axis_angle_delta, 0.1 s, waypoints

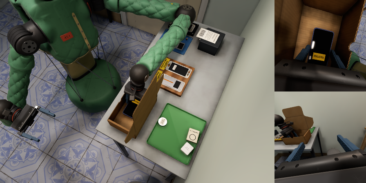R 574 -404 169, 88 46 -14, 47 -88 8, 110. L 708 -15 35, 11 -32 -94, -94 -34 1, 67. Base. Camera 1064 -232 996, -37 26 -89, 66 75 -6

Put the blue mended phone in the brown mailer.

right position: 0.0 0.0 0.0; rotation: -0.63 -0.77 0.05 0.1
left position: -0.1 0.0 -1.5; rotation: 0.55 -0.83 0.09 0.5; gripper: 6.1
base: 0.0 0.0 0.0
